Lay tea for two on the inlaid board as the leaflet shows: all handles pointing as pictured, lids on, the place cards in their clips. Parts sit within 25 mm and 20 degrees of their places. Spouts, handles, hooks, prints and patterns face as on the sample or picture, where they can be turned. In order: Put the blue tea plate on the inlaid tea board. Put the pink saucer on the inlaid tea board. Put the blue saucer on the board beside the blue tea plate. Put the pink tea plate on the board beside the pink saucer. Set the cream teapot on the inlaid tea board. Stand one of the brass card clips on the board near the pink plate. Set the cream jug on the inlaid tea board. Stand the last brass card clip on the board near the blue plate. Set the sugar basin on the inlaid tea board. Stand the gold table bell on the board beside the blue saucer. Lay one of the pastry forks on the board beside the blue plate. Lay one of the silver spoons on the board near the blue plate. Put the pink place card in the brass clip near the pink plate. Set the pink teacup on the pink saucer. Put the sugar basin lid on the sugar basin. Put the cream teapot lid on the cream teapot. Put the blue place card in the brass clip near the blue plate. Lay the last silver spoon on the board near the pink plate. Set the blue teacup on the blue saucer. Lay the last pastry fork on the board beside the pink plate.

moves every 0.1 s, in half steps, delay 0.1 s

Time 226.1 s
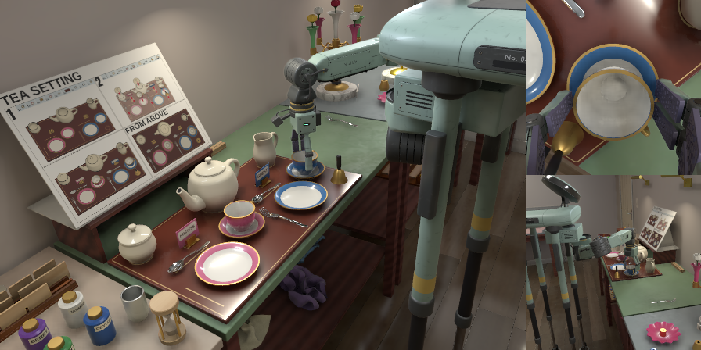C529 R517647530499600500482500598085e604584556

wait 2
R500488500
R500476500
R501462503
R505454510
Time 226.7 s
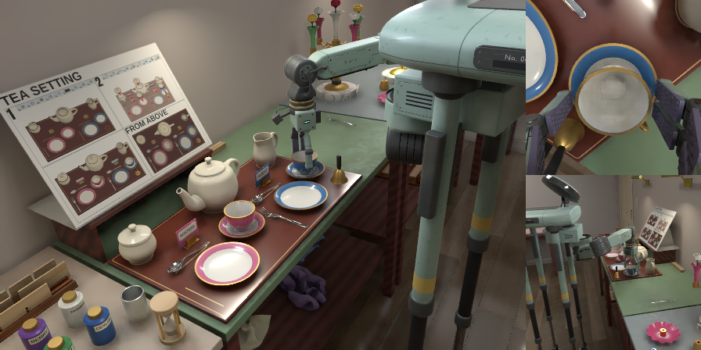C529 R517644530499600500482500598085e604583556

R514456531501506498500
R525468552501514498460
R536478578500522500460
R544488592500528500460
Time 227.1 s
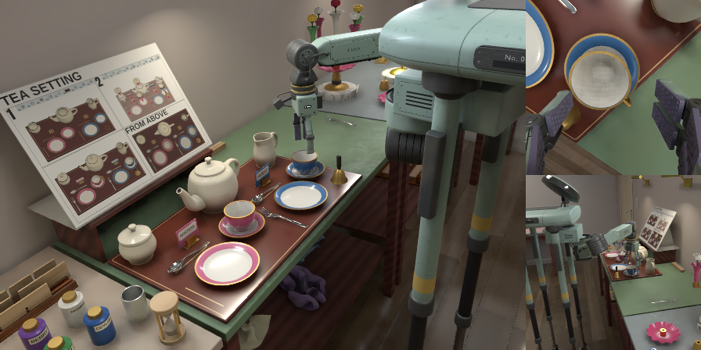C529 R520636536500600500487500599085e609580553

R545496599500530500500
R544500601500530500500
R546502602501530498460
R546504602503532499460
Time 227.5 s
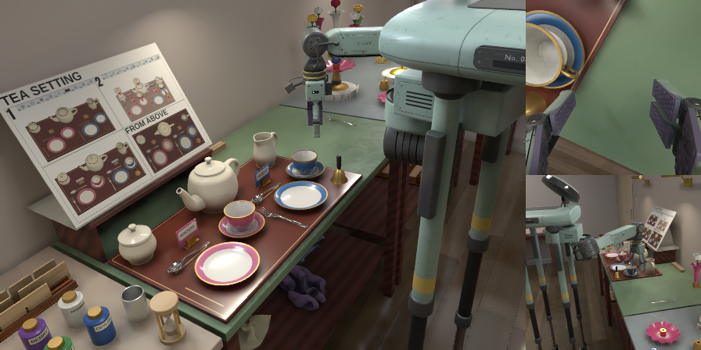C529 R529634557499600499508501600077e619583549

R545506599503532499460
R546508602502532501464
R545510599502530501500
R546510602503532499500
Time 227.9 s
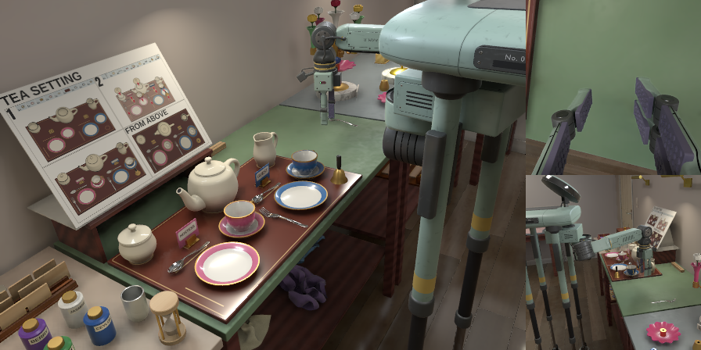C529 R539635578499600499531501595042e624585547

R546512602501532498500
R544514601501532498500
R543518598503530499500
R541520598503530499500
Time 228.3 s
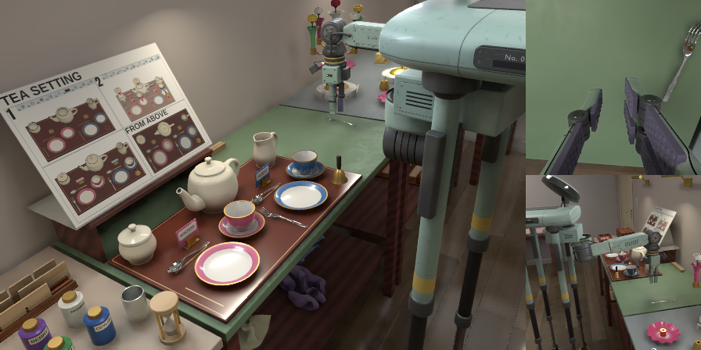C529 R549638599500600499552501585024e623587548

R536524583502524501500
R529528569502518501500
R519528544
R508526523503502499500
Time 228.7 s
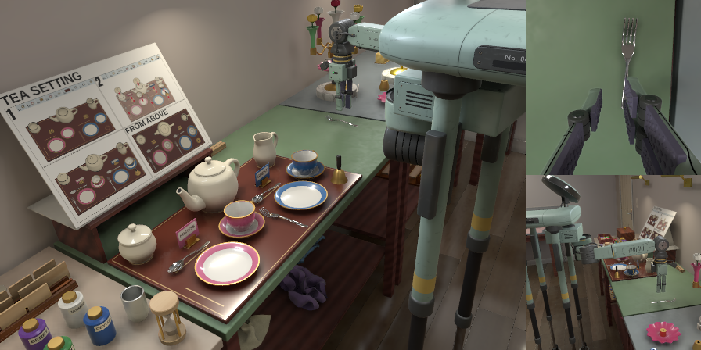C529 R558643617499600499567501574024e619591551

R501514509
hold
hold
R498500499
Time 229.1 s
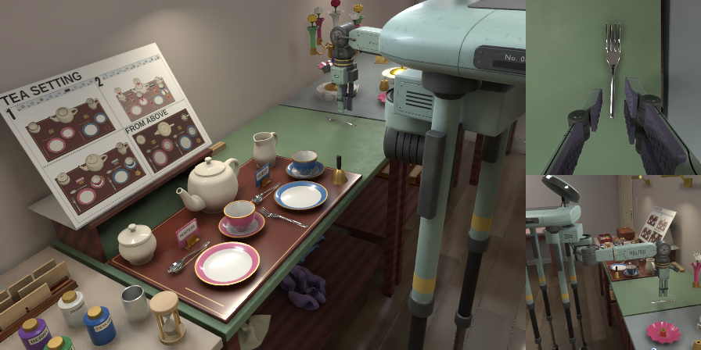C529 R559646621500600500568500573024e618592552

R498502499
R498508499
R500516500
R500530500500502500500
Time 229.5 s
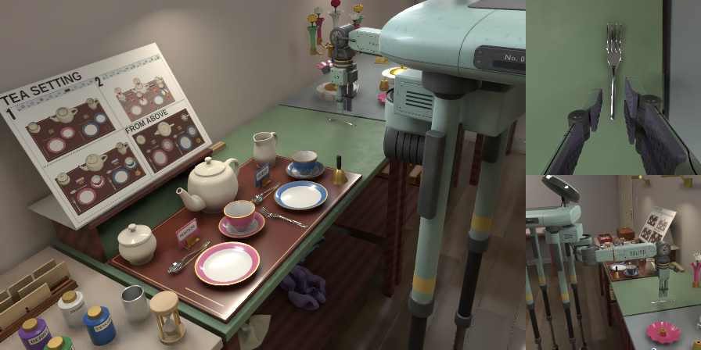C529 R559647620500600500568500574024e618593552

R497540501
R497538501
R500532500
R500524500
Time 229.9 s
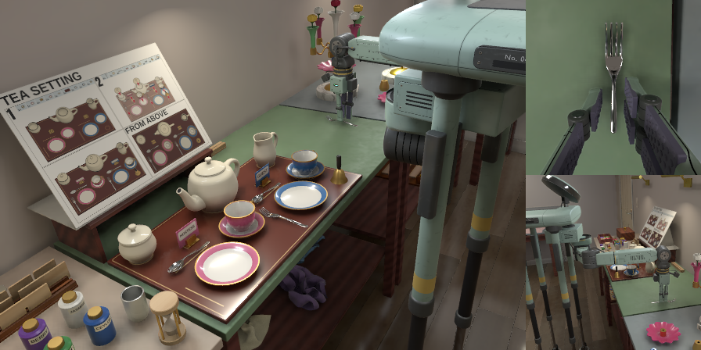C529 R558655621500600500568500573024e619596553

R500518500
R500508500
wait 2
R500504500500500500490
R500504500500500500490
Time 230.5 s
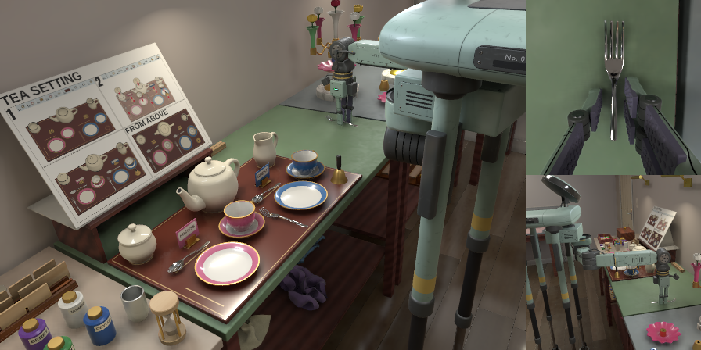C529 R558657621500600500568500573024e619598553

R500504500500500500490
R502504501500500500490
R500502500500500500493
R500502500500500500495
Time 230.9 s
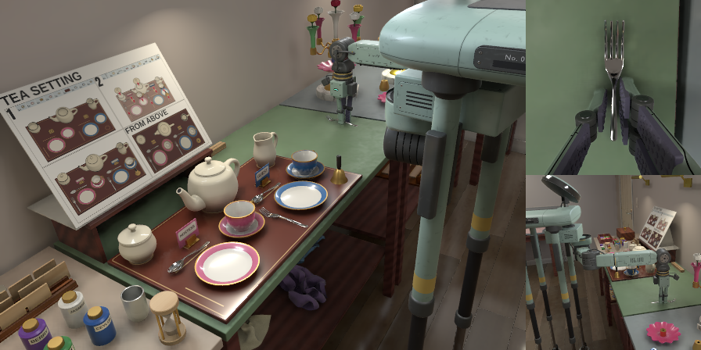C529 R558657621500600500568500573011e619598553

R500502500500500500493
hold
hold
hold
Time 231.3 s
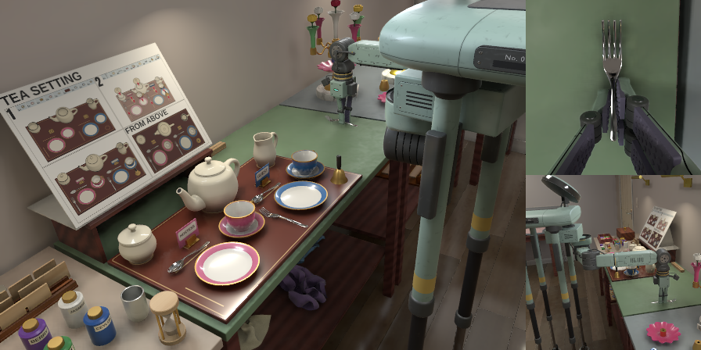C529 R558658620500600500568500573006e619598553

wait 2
R500490500
R500476500
R497452492
R490436481
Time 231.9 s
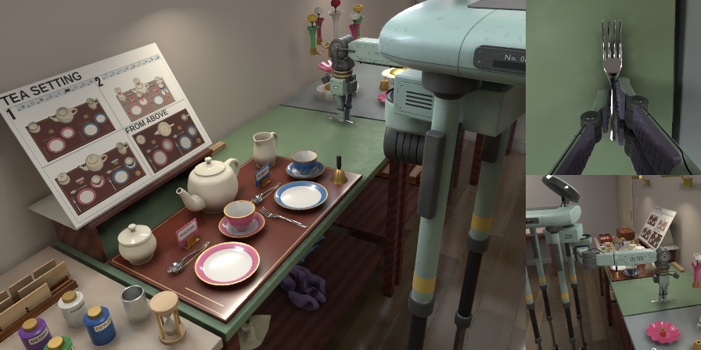C529 R559654620500600500568500573006e619597553

R480428458
R468430434
R460444416498498499500
R457458406
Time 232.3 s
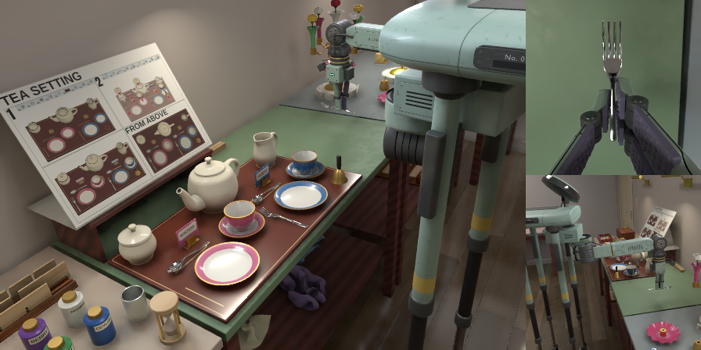C529 R553640610500600501568499573006e620589550

R454472403497498501500
R450478397
R451486399497498501500
R451490399
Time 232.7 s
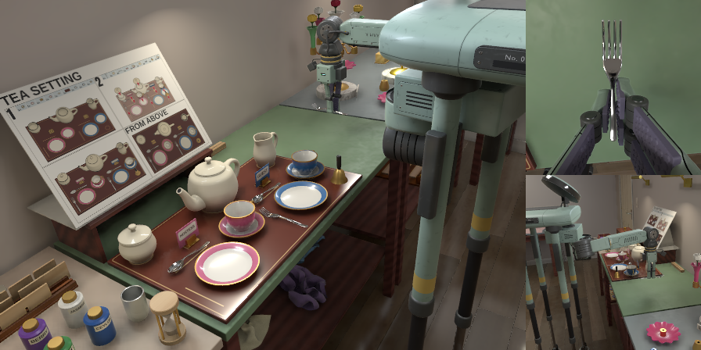C529 R543634589500600501567499574006e623583546

R451492399
R450496397499498502500
R451498399e482506514
R450500397498498499500e472520528
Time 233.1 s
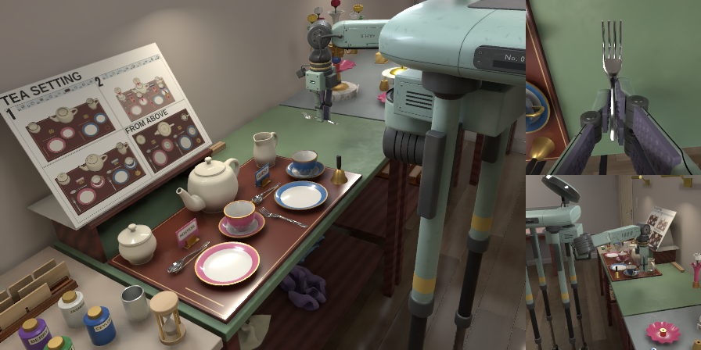C529 R533633568500600501566499575006e621578545

R449500399498498499500e462508526
R449500399e455494521
R452500398497498501500e448508529
R450500397e439506530
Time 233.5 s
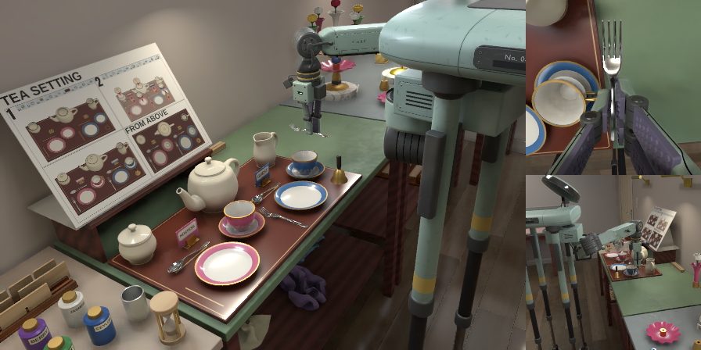C529 R523633546500600501565499576006e614579550

R450500397497498501500e428494526
R450500397e416502529
R450500397500496500500e406498526
R451502399e398500520
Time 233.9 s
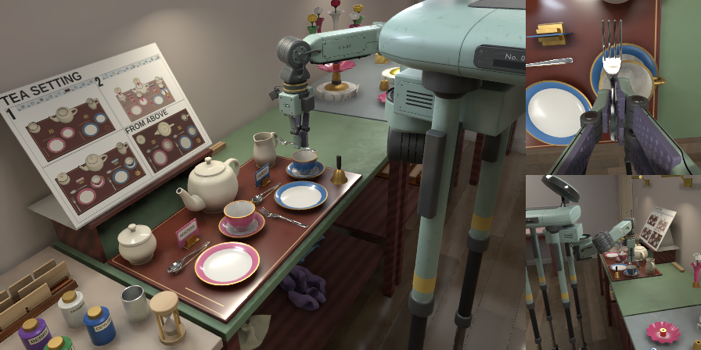C529 R512633525500600501564499576006e599579556

R450500397497498501500e389502515
R450498397e386500507
R449498399497498501500e376504499
R449500399e373504489
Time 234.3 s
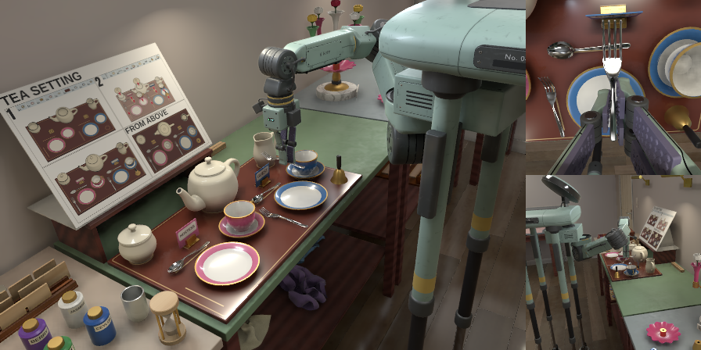C529 R502632503500600500563500577006e576578559

R451500399499498502500e372514482
R452500398e373506468
R453500400500498500500e384492455
R452500402e385504449
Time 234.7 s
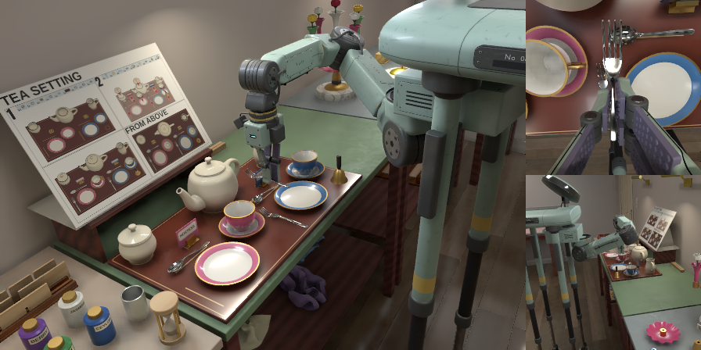C529 R492633481500600501562499578006e548579555

R450500397499498502500e386508441
R451502399497498501500e401500434
R452500398e409494424
R451502399499498502500e406516421
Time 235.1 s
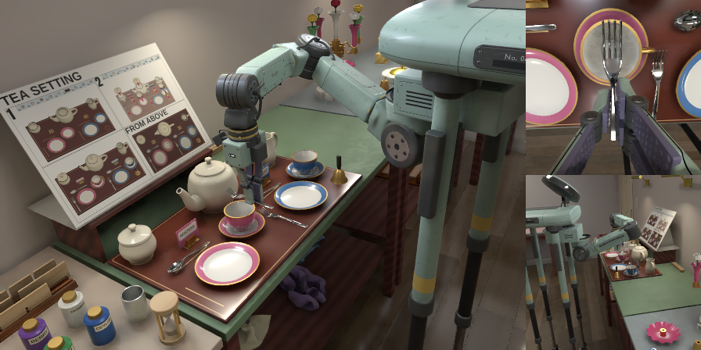C529 R481633460501600500561499579006e524579542

R450504401e412524418
R450508401499498502500
R451512399
R452514402499498502500
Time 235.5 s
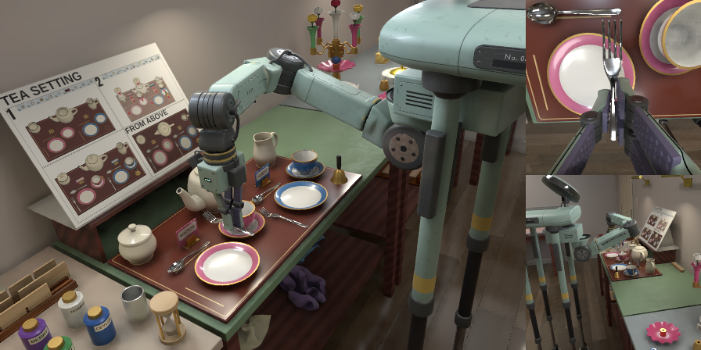C529 R471634438501600501560499580006e506582524

R450520401
R453528407499498502500
R459542422
R468548438
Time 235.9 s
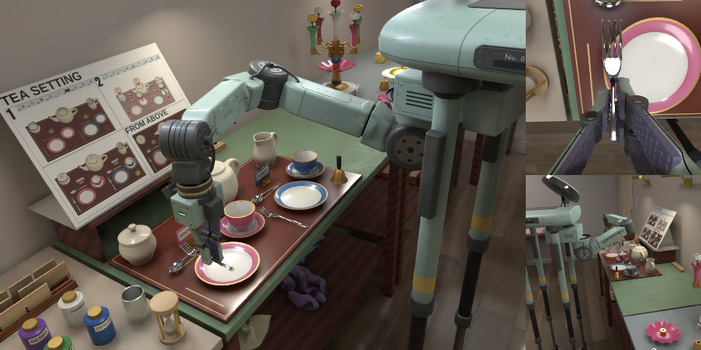C529 R461639418501600501559499581006e495583503

R480544464
R490532487
R496518500
hold
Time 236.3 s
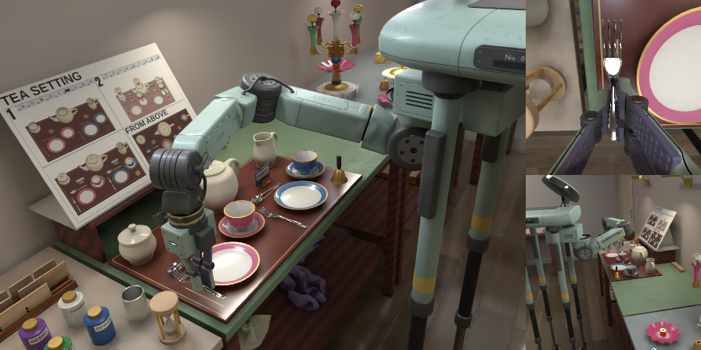C529 R458647411500600501559500581006e491587495

hold
hold
R502506501
R502516501
R502524501
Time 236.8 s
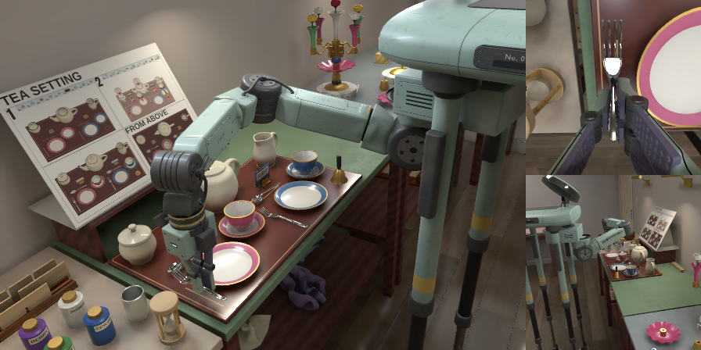C529 R458648411500600500559500581006e491588495

R500528500
R500524500
R500518500e497516503
R502510501
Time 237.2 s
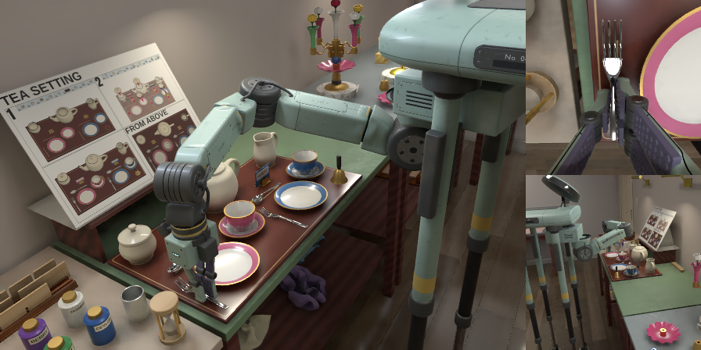C529 R458654411500600500559500581006e490590495

R500504500500500500510
hold
hold
hold
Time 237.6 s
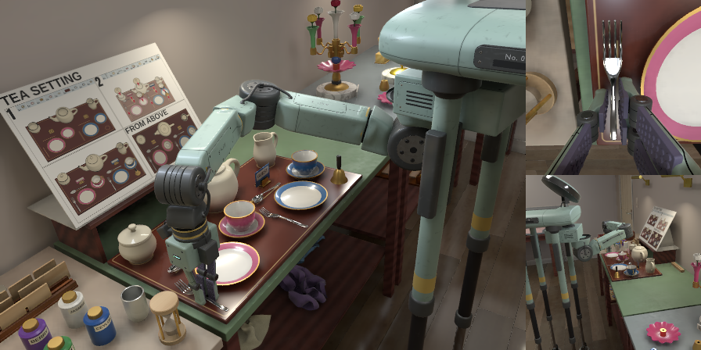C529 R458655411500600500559500581015e490592496

hold
hold
R500490500
R502478501
R503460503
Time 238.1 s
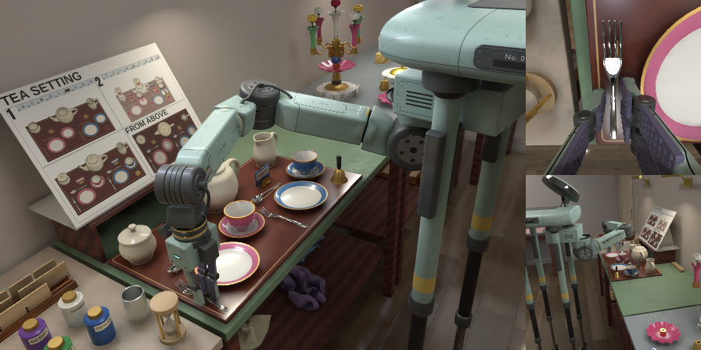C529 R458654411500600500559500581016e490591495

R508446507
R518432520
R530420533500500500524
R541418544
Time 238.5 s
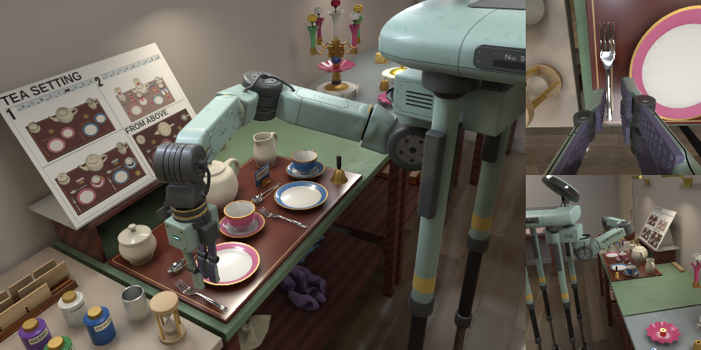C529 R460643413500600500559500581016e492586497

R546424548
R548426553
R550428554
R545436550e532478545
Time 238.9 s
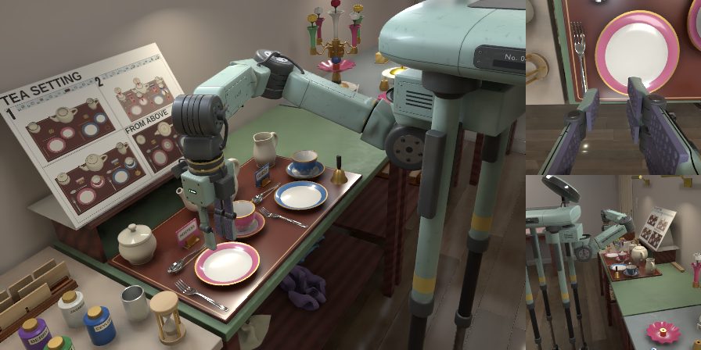C529 R469626423499600500559501581035e499577508

R538448540
R527464530
R517478517
R508490507
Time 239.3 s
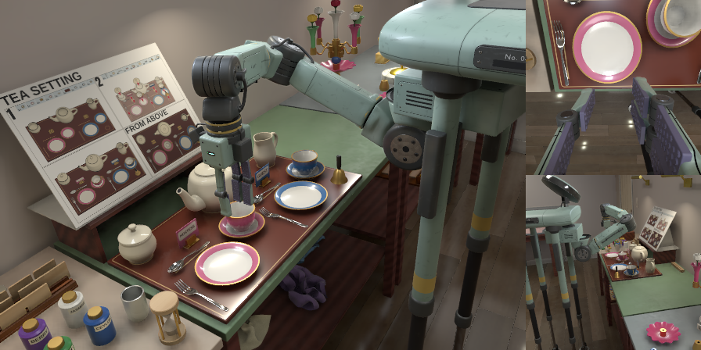C529 R477615432499600500559501581040e505572516

hold
hold
hold
hold
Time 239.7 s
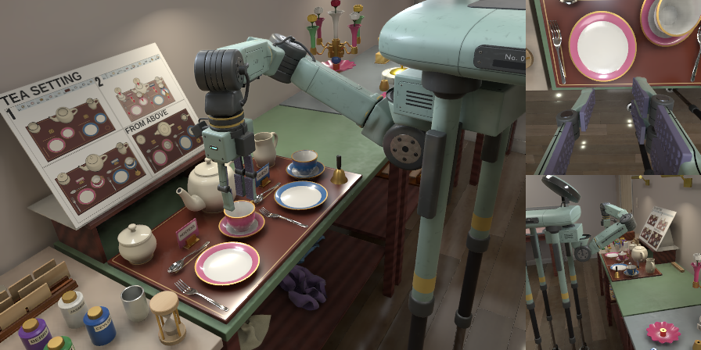C529 R478614433500600500559500581040e506572516

hold
hold
hold
hold
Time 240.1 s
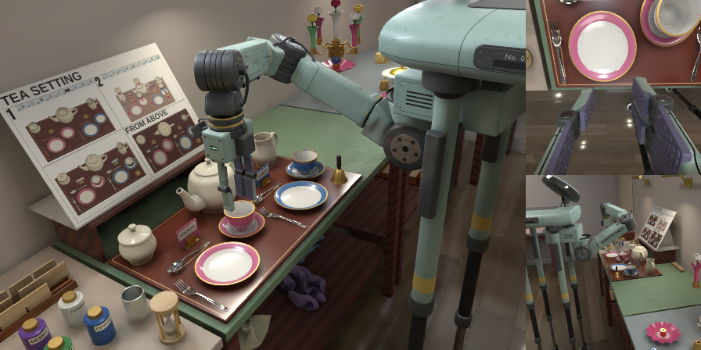C529 R478614433500600500559500581040e506572516

hold
hold
hold
hold
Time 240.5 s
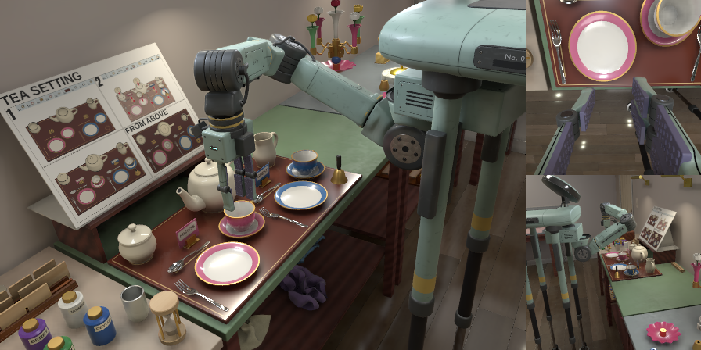C529 R478614433500600500559500581040e506572516

done
